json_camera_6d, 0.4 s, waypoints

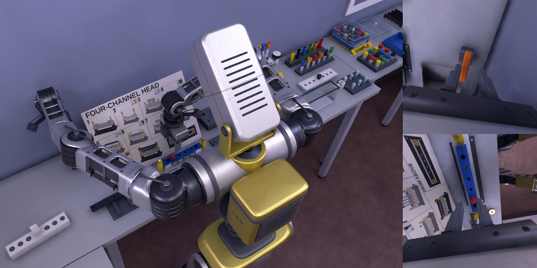R -94 38 1326, -3 64 76, 56 64 -52, 27. L -501 18 1362, -3 65 76, -56 -64 52, 36. Base. Camera 1216, 3 -65 -76
{"right": {"position": [-0.094, 0.038, 1.326], "rotation": [0.829, -0.412, 0.379, 0.559, 0.644, -0.522], "gripper": 0.027}, "left": {"position": [-0.501, 0.018, 1.362], "rotation": [-0.827, 0.411, -0.383, -0.561, -0.643, 0.521], "gripper": 0.036}, "base": [0.000, 0.000, 0.000]}

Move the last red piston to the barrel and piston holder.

{"right": {"position": [-0.104, 0.074, 1.351], "rotation": [0.829, -0.409, 0.382, 0.559, 0.644, -0.523], "gripper": 0.027}, "left": {"position": [-0.500, 0.018, 1.362], "rotation": [-0.827, 0.411, -0.383, -0.561, -0.642, 0.522], "gripper": 0.036}, "base": [0.000, 0.000, 0.000]}
